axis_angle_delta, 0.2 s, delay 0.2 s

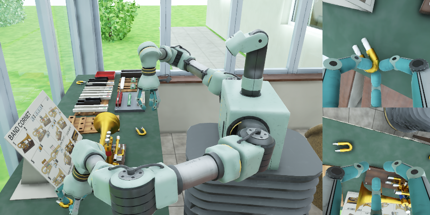R 401 -219 219, 0 0 -100, 11 99 0, 31, tips 0 -24 147, 21 12 147, -20 12 147. L 599 225 48, 38 -5 -92, -53 -83 -17, 14, tips 0 14 133, 15 -8 134, -12 -7 132. Base. Camera 224 880 735, 10 -90 -43, -99 -11 0

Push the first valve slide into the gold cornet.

right position: 0.0 0.0 0.0; gripper: 3.2; thumb: 0.0 -0.1 0.0; index: 0.1 0.0 0.0; middle: 0.0 0.0 0.0
left position: -11.6 -4.4 3.7; rotation: -0.04 -0.11 -0.99 40.0; gripper: 0.0; thumb: 0.0 -0.4 -0.2; index: -0.8 0.4 -0.5; middle: 0.6 0.2 -0.4
